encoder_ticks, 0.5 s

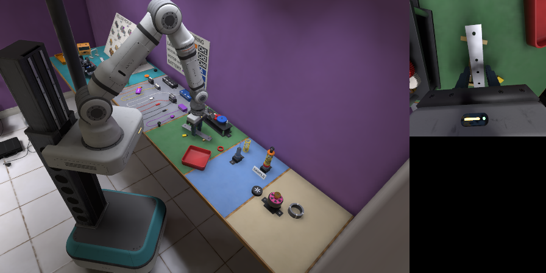R joints -35 40 123 1 17 -117, 414 249 19, 0 0 -100, -48 -88 0, 36. Torso joints 532. Base. Camera 527 -692 853, -5 74 -67, 99 13 7
1651,2503,3443,2057,2247,713,36,532,0,0,2048

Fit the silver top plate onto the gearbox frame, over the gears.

1651,2504,3442,2058,2247,712,21,532,0,0,2048
